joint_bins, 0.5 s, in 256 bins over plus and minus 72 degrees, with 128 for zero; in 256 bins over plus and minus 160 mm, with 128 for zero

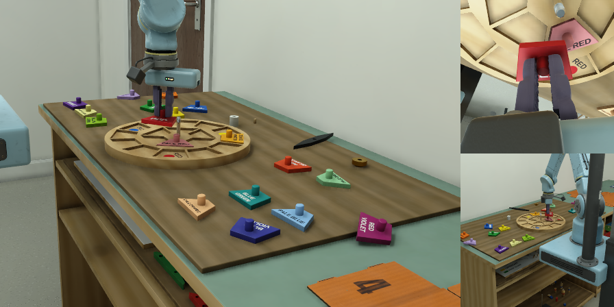R joints 34 33 15 126 -26 28 -60, 435 -154 854, 0 0 -100, 75 -66 0, 11. Torso joints 495. Base. Camera -7 -1178 1126, 49 82 -31, 86 -50 4

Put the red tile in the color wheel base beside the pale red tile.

149 136 134 121 116 131 91 0 128 128 128 128
